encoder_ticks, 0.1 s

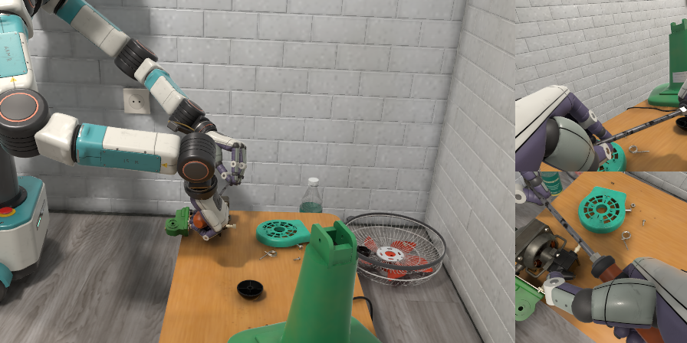R joints 38 57 -10 74 77 -79 3, 530 -459 355, -48 40 -78, 85 -1 -52, 0, tips 83 39 96, 19 31 78, 6 28 79, -8 26 77, -20 29 75. L joints 79 -7 -87 62 -2 -20 88, 635 -330 402, 8 -60 -79, -80 44 -42, 0, tips 15 -44 121, 21 -55 121, 4 -48 122, -13 -47 119, -28 -50 106. Torso joints 6. Camera 435 -1469 951, 20 89 -41, 98 -20 4
2480,2692,1939,2894,2926,1153,2080,0,83,39,96,19,31,78,6,28,79,-8,26,77,-20,29,75,2950,1970,1057,2749,2024,1819,3049,0,15,-44,121,21,-55,121,4,-48,122,-13,-47,119,-28,-50,106,6

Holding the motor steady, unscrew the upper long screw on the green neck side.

2510,2695,1919,2874,2922,1109,2109,0,83,39,96,17,29,77,6,28,79,-8,25,77,-19,29,75,2951,1971,1056,2750,2025,1820,3048,0,17,-67,109,20,-34,112,4,-45,120,-13,-47,119,-28,-50,107,6
